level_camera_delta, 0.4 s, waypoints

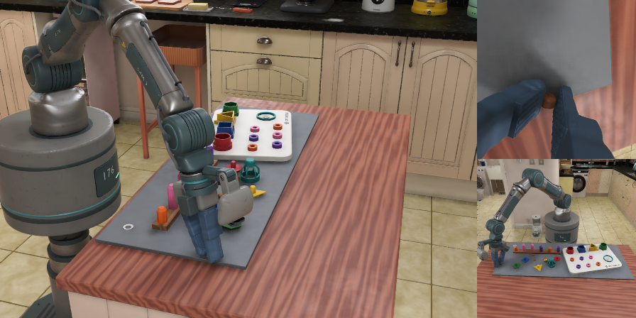R -51 649 905, 17 97 -18, 67 -25 -70, 13. Base. Camera 669, 0 44 90, 100 0 0

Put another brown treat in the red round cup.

R501472537500494502499 B500500500
